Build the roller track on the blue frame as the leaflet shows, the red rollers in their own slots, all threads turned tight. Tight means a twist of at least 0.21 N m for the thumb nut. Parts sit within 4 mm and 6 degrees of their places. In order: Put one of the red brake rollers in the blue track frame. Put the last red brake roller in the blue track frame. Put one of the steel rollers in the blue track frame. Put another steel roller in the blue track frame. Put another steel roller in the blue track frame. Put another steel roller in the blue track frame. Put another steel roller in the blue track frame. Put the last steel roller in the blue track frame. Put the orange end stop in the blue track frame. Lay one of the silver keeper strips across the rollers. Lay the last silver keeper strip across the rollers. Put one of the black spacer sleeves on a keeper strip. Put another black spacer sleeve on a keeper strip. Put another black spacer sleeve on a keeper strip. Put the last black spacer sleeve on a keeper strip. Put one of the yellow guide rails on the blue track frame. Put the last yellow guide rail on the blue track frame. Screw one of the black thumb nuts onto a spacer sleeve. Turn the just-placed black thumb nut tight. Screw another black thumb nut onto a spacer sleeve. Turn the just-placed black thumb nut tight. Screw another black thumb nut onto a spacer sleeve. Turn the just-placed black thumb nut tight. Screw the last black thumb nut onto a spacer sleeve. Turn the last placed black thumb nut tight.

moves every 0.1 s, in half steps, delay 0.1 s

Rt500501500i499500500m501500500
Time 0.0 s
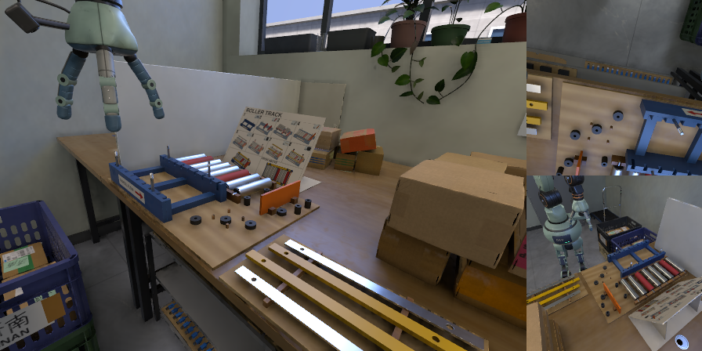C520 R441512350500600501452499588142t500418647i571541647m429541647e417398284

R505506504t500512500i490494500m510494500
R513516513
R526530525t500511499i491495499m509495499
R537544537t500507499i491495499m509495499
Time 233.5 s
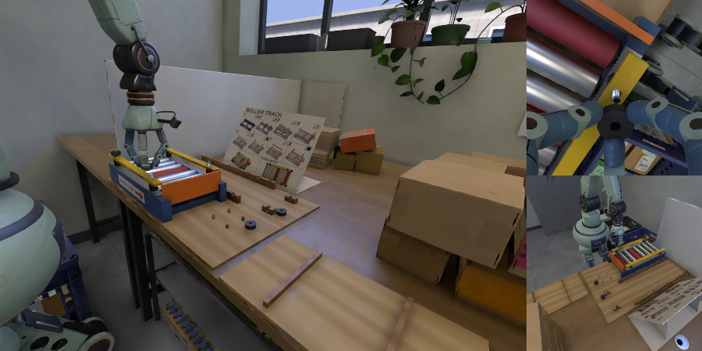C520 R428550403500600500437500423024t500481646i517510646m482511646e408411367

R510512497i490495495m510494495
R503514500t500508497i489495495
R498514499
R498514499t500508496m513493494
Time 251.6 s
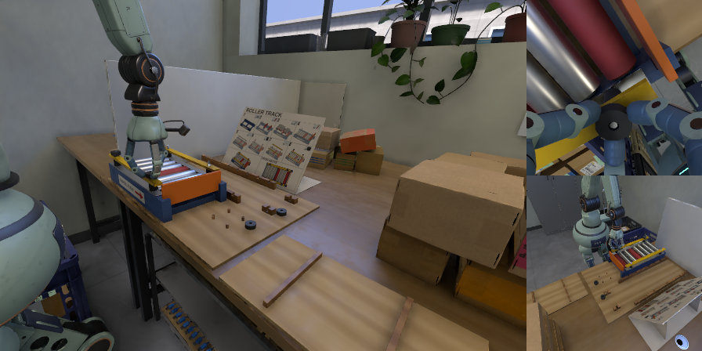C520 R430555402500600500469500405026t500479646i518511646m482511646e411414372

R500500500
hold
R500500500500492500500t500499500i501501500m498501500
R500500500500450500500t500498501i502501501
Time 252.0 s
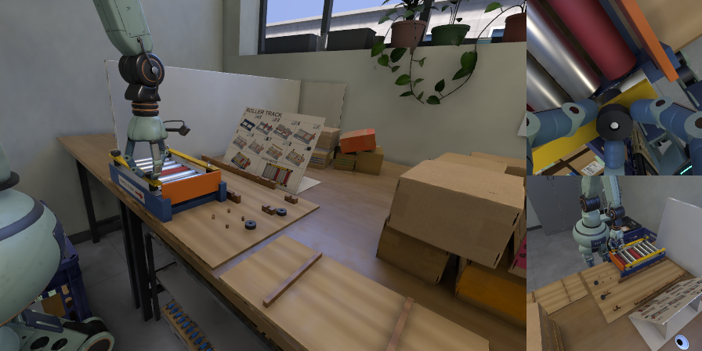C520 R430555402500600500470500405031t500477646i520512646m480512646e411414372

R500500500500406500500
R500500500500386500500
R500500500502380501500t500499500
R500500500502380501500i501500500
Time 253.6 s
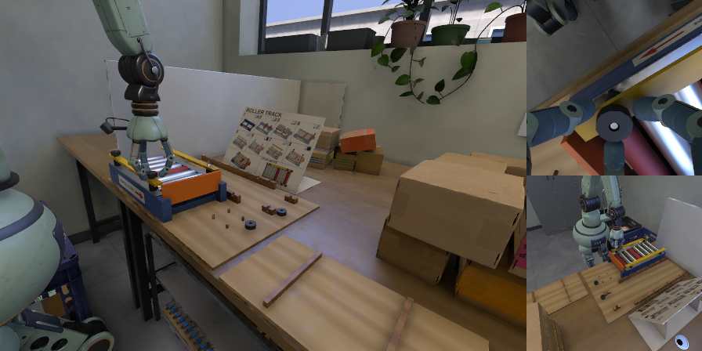C520 R430555402500600500517500598035t500474646i522513646m478513646e411414372

R500500500500380500500
R500500500502380501500
R500500500502380501500
R500500500500384500500
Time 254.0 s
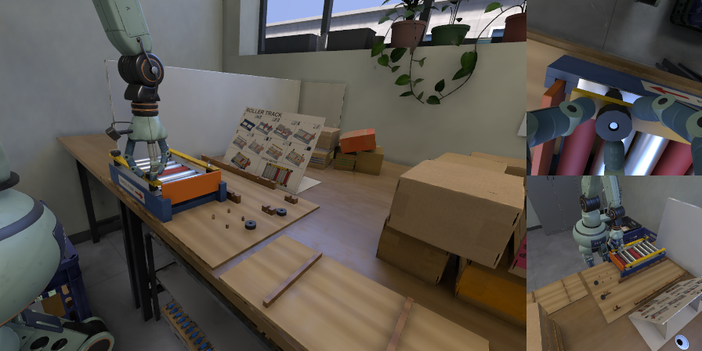C520 R430555402500600501426499567035t500474646i522513646m478513646e411414371

R500500500500382500500
R500500500500382500500
R500500500500382500500t500505500i496498500m504498500
R500500500499380502500
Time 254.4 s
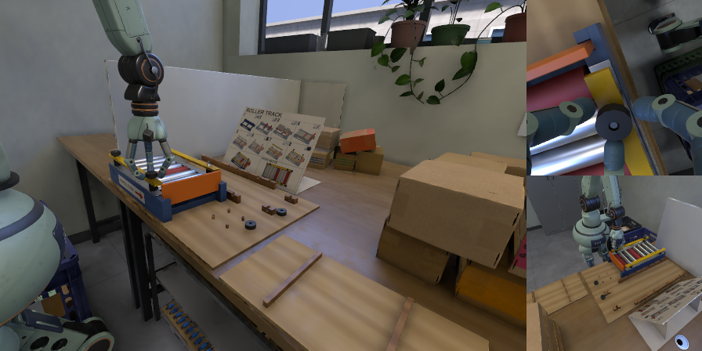C520 R430555402500600500400500496035t500474646i522513646m478513646e411414372

R500500500500390503500t500505500i496498500m504498500
R500500500502432501500t500501500i499499500m501499500
R500500500501488498500t500504499i494496498m505497498
R500500500500548500500t500508496i490493495m510494495
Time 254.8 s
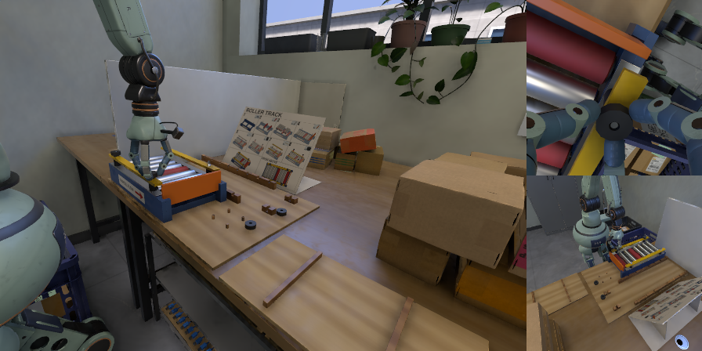C520 R430556402500600500429500430027t500478647i519511647m482511646e411414372

R500500500500596500500t500508497i490494496m509495496
R500500500498616499500i490496495
R500498500498618499500t500508497i489495495m509493496
R500500500498620499500t500509496i487494494m510492495
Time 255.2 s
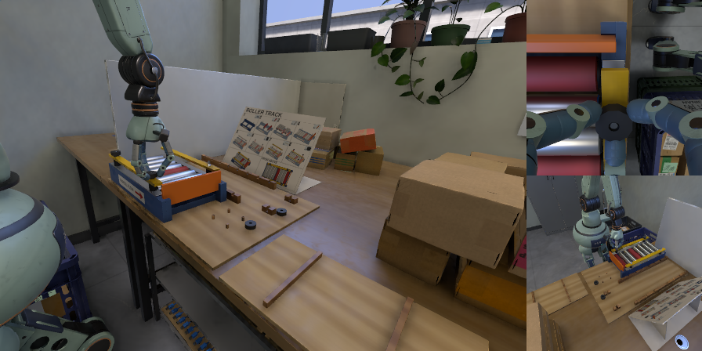C520 R430556402500600500400500492024t500480646i518510646m483510646e411414372

R500500500498618499500m511492494
R500498500498618499500
R500500500501618498500t500509496
R500500500501620498500
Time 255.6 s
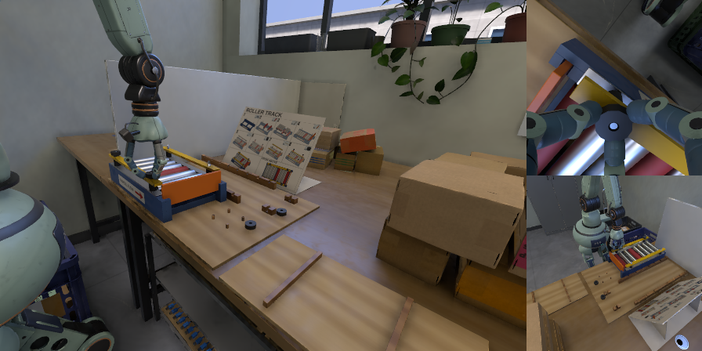C520 R430556402500600500431500572024t500480646i518510646m483510646e411414372

R500498500498620499500
R500500500498618499500
R500500500500620500500
R500498500500620500500
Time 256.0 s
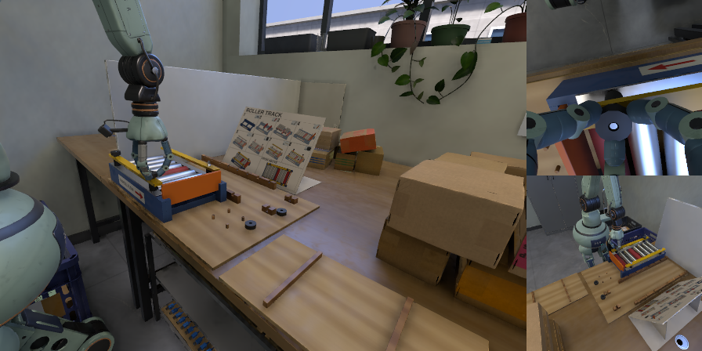C520 R430556402500600500513500599023t500480646i518510646m483510646e411414372

R500500500498620499500
R498500499498618499500
R498498499500618500500
R500500500501620498500
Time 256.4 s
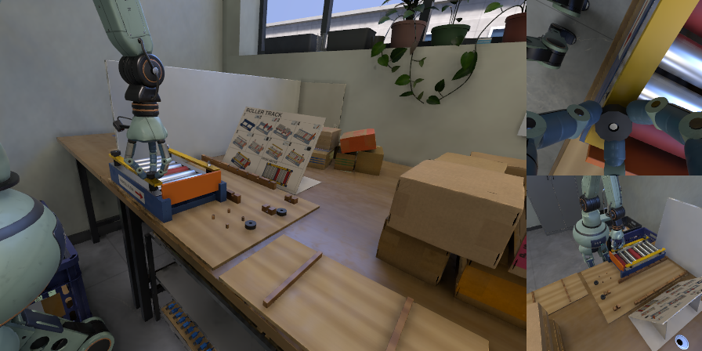C520 R430556402500600500585500552024t500480646i518510646m483510646e411414372

R500500500500620497500
R498498499498618499500m510492495
R500500500500618500500
R500500500500620500500
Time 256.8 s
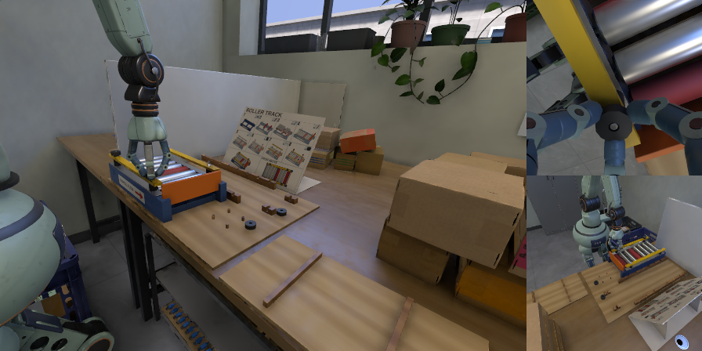C520 R430556402500600500594500466024t500480646i518510646m483510646e411414372

R498498499498620499500
R499500502498618499500
R499500502498620499500
R500498500500620497500
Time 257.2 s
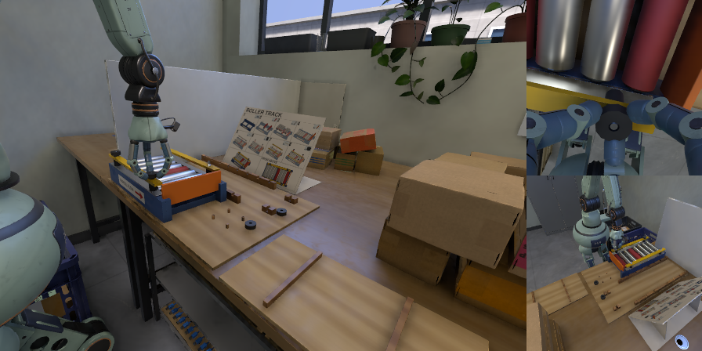C520 R430556402500600500532500405024t500480646i518510646m483510646e411414372

R500500500500612497500t500507497i490496496m508493496
R499500502500568500500t500502499i497499499m503498499
R500498500500526500500t500499500i501501500m499501500
Rt500497500i503501500m497502500
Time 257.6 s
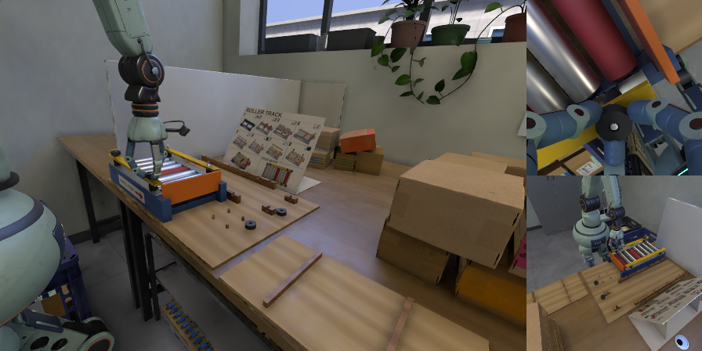C520 R430556402500600500468500405025t500480646i518511646m483511646e411414372

Rt500496500i503502500m497502500
hold
Rm498501500
R500500500500492500500t500499500i501501500m498500500
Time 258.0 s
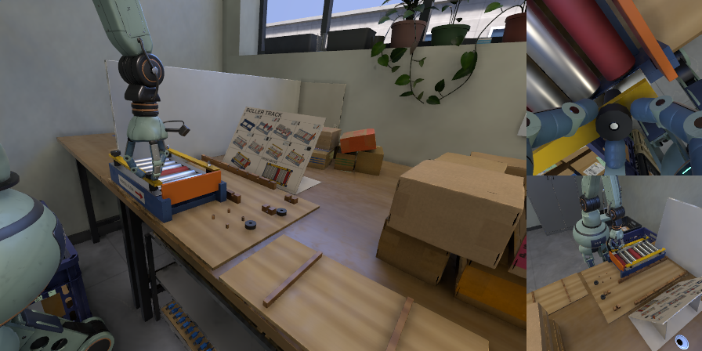C520 R430556402500600500468500405032t500476646i521512647m480512646e411414372

R500500500500452500500t500499500m498500500
R500500500502408501500
R500500500502388501500i501500500
R500500500502386501500
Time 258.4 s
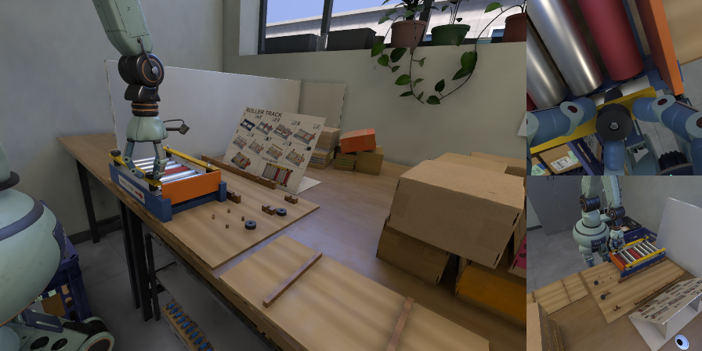C520 R430556402500600500514500401035t500475646i522513647m478513646e411414372

R500500500499386502500
R500500500500386500500
R499500502502384501500
R500500500500384503500
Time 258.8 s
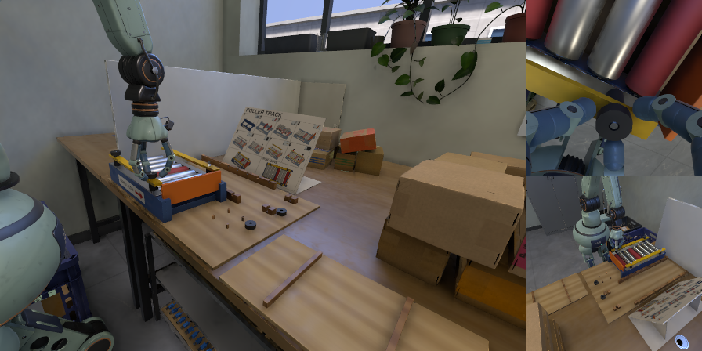C520 R430556402500600500578500437035t500475646i523513647m478513646e411414372

R500500500499384502500
R500502500502384501500
R500500500502384501500
R500500500502384501500
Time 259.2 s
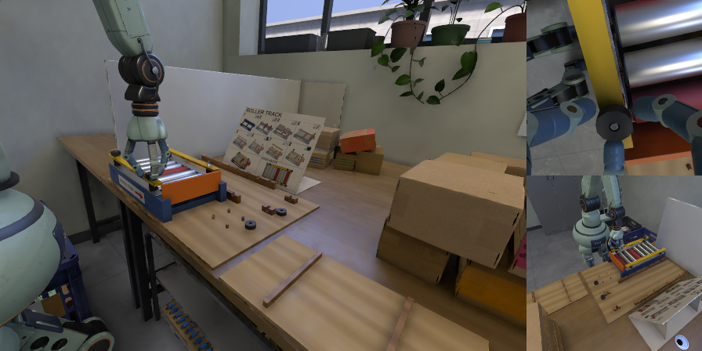C520 R430556402500600500595500530035t500475646i523513647m478513646e411414372

R500500500500384500500
R500500500500384500500
R500500500499386502500
R500500500500384503500
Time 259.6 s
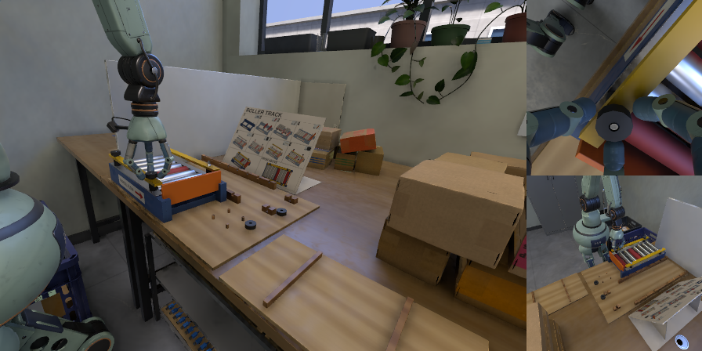C520 R430556402500600500538500593035t500475646i523513647m478513646e411414372

R500500500502386501500
R500500500502384501500
R500500500500384500500
R500500500500384500500
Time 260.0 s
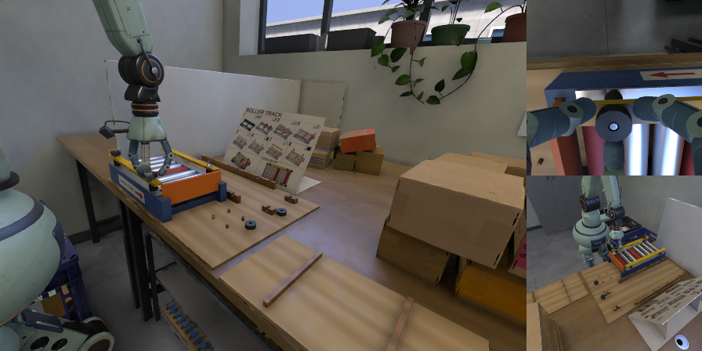C520 R430556402500600500464500593035t500475646i523513647m478513646e411414372

R500500500500384500500
R500500500502384501500
R500500500502384501500
R500500500500384500500t500505500i495497500m505498500
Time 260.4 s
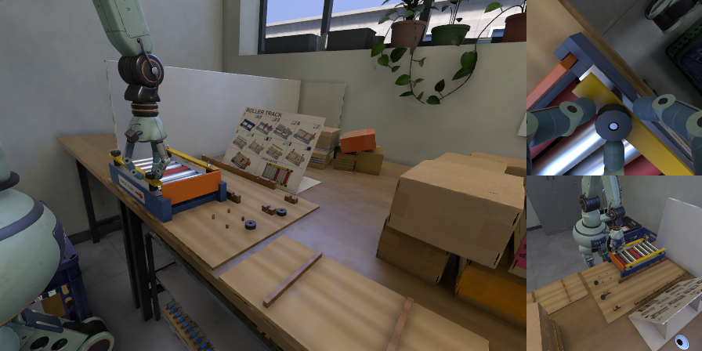C520 R430556402500600500402500522035t500475646i523513647m478513646e411414372

R500500500500384500500t500503500i498499499m502499499
R500500500500394500500t500506498i491495497m509495497
R500500500500436500500t500504500i496498500m503498500
Rt500499501i501501501
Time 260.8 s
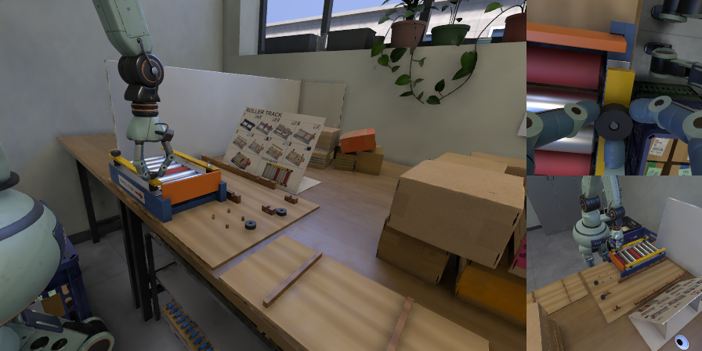C520 R430556402500600500416500445026t500479646i518511646m482510645e411414372

R500500500500500500500t500503499i496497498m503499499
R500500500500512500500t500510495i487492493m512494494
R500500500500550500500t500514493i483489490m516491491
R500500500500588500500t500510495i487492493m512493493
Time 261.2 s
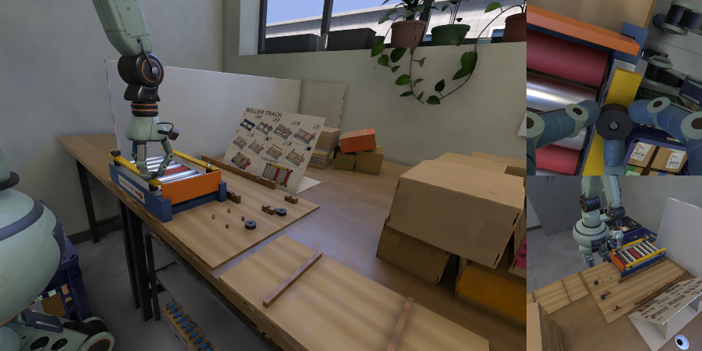C520 R430556402500600500416500445025t500479646i518510646m483510646e411414372

R500500500500606500500t500510495i485492492m512492493
R500500500498608499500t500512495i483492491m514490492
R500500500498610499500t500514494i481491490m516489491
R500498500500610500500t500514493i481490489m516489490
